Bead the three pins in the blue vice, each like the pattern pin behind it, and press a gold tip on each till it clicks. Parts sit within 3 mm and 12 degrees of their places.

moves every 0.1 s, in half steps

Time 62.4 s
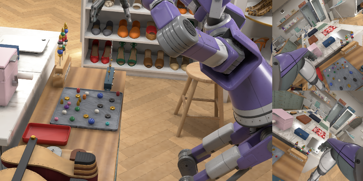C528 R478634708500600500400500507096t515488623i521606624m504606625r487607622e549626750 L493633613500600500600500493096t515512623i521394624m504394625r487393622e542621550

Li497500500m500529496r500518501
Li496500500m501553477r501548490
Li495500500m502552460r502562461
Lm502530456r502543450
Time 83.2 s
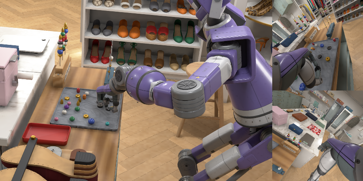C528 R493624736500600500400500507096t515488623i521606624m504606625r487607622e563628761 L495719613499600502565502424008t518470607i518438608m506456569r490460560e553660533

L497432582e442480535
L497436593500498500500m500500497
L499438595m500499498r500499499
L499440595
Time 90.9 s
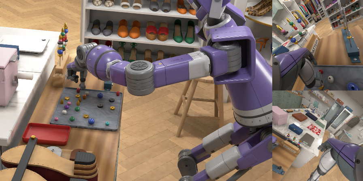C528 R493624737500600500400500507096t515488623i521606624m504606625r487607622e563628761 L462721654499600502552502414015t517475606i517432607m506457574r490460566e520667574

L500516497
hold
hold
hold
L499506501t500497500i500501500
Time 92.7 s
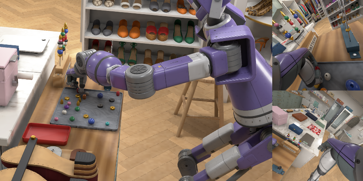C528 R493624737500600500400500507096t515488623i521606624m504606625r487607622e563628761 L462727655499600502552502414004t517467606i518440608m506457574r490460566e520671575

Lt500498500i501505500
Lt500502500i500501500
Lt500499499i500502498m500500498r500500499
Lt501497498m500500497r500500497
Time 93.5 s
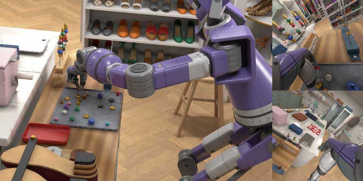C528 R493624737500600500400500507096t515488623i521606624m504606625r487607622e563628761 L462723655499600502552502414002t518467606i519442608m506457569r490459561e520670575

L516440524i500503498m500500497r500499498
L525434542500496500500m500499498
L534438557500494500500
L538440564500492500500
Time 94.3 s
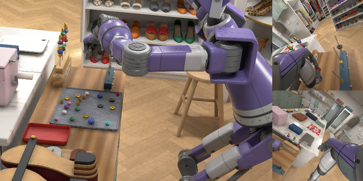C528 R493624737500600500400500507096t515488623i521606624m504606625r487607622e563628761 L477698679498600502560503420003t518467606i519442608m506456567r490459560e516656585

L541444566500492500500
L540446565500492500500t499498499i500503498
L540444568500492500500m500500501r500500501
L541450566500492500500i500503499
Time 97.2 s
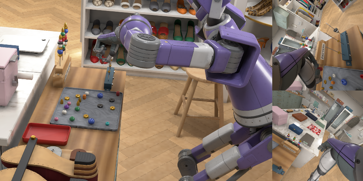C528 R493624737500600500400500507096t515488623i521606624m504606625r487607622e563628761 L483692652462588473563504423001t518466607i519444609m507456567r490458559e520643572

L487566414480502523500r500500501e521524445
L486566412480502523500i500503498m500500501
L486566412482502521500
L486568412483500520500
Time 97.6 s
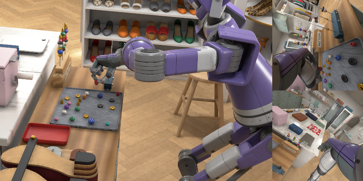C528 R493624737500600500400500507096t515488623i521606624m504606625r487607622e564628761 L479706633448577463562503421001t517466607i519444608m507456567r490458560e525649560

L487560422486500517500
L490558434487502513500e527532462
L492550452490502510500e518522476
L493546467
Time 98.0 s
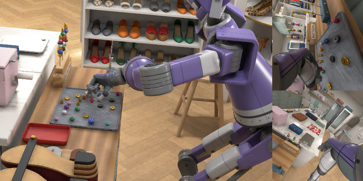C528 R493624737500600500400500507096t515488623i521606624m504606625r487607622e563628761 L477717620441568457561502421001t517466607i519444608m507456567r490458560e531656552

L496534484499500504500
L500526494
L500514500
L499506501
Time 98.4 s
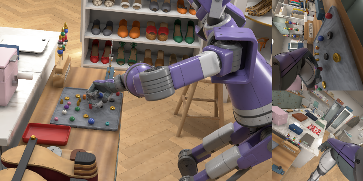C528 R493624737500600500400500507096t515488623i521606624m504606625r487607622e563628761 L477722619440568457561503421001t517466607i519444608m507456567r490458560e531660551

hold
hold
hold
L501504501
L500508500
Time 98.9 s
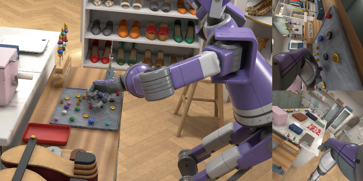C528 R493624737500600500400500507096t515488623i521606624m504606625r487607622e563628761 L477723619440568457561503421001t517466607i519444608m507456567r490458560e531660552

L500510500
L500508500
hold
L500502500
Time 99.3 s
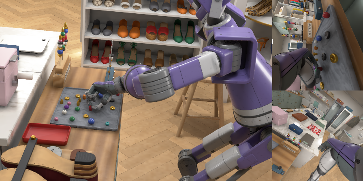C528 R493624737500600500400500507096t515488623i521606624m504606625r487607622e563628761 L477724619440568457561503421001t517466607i519444608m507456567r490458560e531661552

L500502500
hold
hold
hold
Lt500498499i500501500
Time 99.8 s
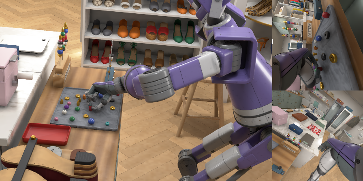C528 R493624737500600500400500507096t515488623i521606624m504606625r487607622e563628761 L477724619440568457561503421001t517466607i519444608m507456567r490458560e531661552

Lt500501500i500501500
Li500499500
Lt500502500i500498499
Lt500504500i499493500m500500502r500500501
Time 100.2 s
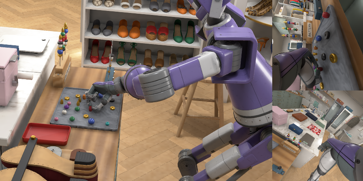C528 R493624737500600500400500507096t515488623i521606624m504606625r487607622e563628761 L477724619440568457561503421004t517468607i518442608m507456568r490458560e531661552

Lt500506501i499491500m500501503r500501503
Lt500503500m500500505r500501504
Lr500501504
Lm500500503
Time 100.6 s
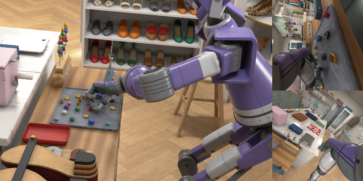C528 R493624737500600500400500507096t515488623i521606624m504606625r487607622e563628761 L477724619440568457561503421011t517472607i517434608m507456573r490460565e531661552

Lr500500502
L500496500
L500492500
L500482500501500499500
L500474500501500496500
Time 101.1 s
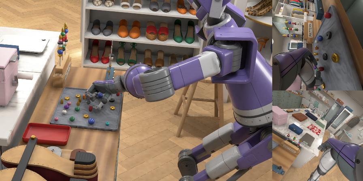C528 R493624737500600500400500507096t515488623i521606624m504606625r487607622e563628761 L477722619441568457561503421011t517472607i517434608m507457574r490460566e532660551

L500472500506500492500
L497478497514498483500e510470484
L497484497520498475500
L497488497521498473500m500500501
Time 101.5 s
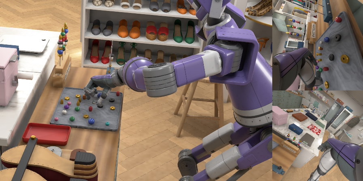C528 R493624737500600500400500507096t515488623i521606624m504606625r487607622e563628761 L477718619449578463562503421011t517472607i517434608m507457574r490460566e533655549

L499494499521498473500
L499500499523498472500
L499504499523498472500
L497506497523498475500
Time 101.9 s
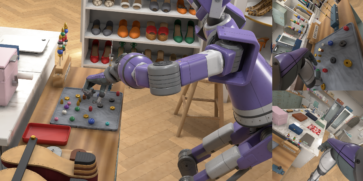C528 R493624737500600500400500507096t515488623i521606624m504606625r487607622e563628761 L477718619467591476563503423011t517472607i518434608m507457574r490460566e536652546

L497506497523498475500
L497508497521498473500
L497508497521500473500
L497508497520500477500
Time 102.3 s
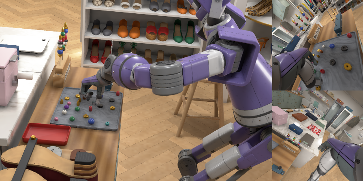C528 R493624737500600500400500507096t515488623i521606624m504606625r487607622e563628761 L477720619485599491565502424011t517472607i518434608m507457574r490460566e538651544

L497506497517498480500e500494500
L499506499513498484500
L500504500508500489500
L500504500504500493500
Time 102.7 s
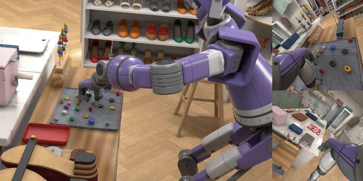C528 R493624737500600500400500507096t515488623i521606624m504606625r487607622e563628761 L477721619497600501566502425011t517472607i518434608m507457574r490460566e537651544

L500502500503500497500
hold
hold
hold
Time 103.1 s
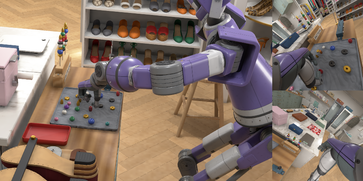C528 R493624737500600500400500507096t515488623i521606624m504606625r487607622e563628761 L477721619498600502566503425011t517472607i518434608m507457574r490460566e537651544

L501510499t500499500i500501500
L503520497
L503524497
L501524499
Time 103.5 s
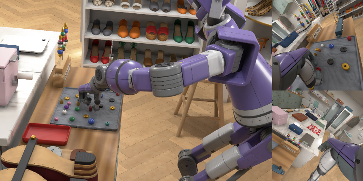C528 R493624737500600500400500507096t515488623i521606624m504606625r487607622e563628761 L478725619499600502566502425010t517471607i518435608m507457574r490460566e537653544

L500518500
L499512501
L499506501
hold
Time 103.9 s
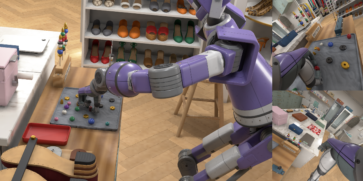C528 R493624737500600500400500507096t515488623i521606624m504606625r487607622e563628761 L478727619499600502566502425010t517471607i518435608m507457574r490460566e537654545

hold
Lt500498500i500503500
Lt500496500i501505500
Li501505500
Lt500497500i501505500
Lt500498500i500505500
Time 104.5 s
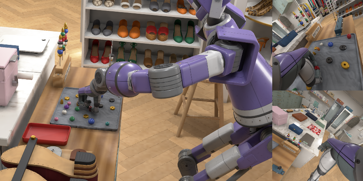C528 R493624737500600500400500507096t515488623i521606624m504606625r487607622e563628761 L478727619498600502566502425003t518467607i518440608m507457574r490460566e537654545

Lt500500499i500501500
Li500502498m500500499r500500499
Lt501498498i501503497m500500497r500500497
L501498499
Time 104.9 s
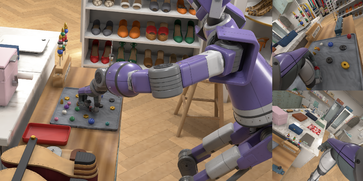C528 R493624737500600500400500507096t515488623i521606624m504606625r487607622e563628761 L478727619498600502566502425003t518467606i518442607m507457573r490460565e537654545

L500488500t500496499i500504499m500500497r500500497
L500474503i500504499m500500497r500500497
L504456516m500500497e499476501
L506440531i501505498m500500497r500500497e493470507
